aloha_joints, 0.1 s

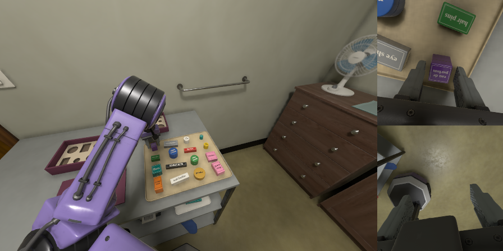R joints 153 -1 -41 78 48 -98 -10, 486 -470 304, 0 0 -100, 0 -100 0, 94. L joints 131 -8 -34 99 57 -57 11, 491 414 46, 0 0 -100, -72 69 0, 46. Torso joints 651. Base. Camera 128 34 597, 70 31 -65, 40 -92 0
[2.291, -0.139, -0.600, 1.720, 0.988, -0.988, 0.199, 0.49, 2.663, -0.012, -0.711, 1.358, 0.839, -1.710, -0.176, 1.00, 0.651, 0.000, 0.000, 0.000]

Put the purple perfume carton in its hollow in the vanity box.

[2.275, -0.132, -0.593, 1.718, 0.990, -0.968, 0.188, 0.49, 2.664, -0.012, -0.711, 1.358, 0.839, -1.709, -0.176, 1.00, 0.651, 0.000, 0.000, 0.000]
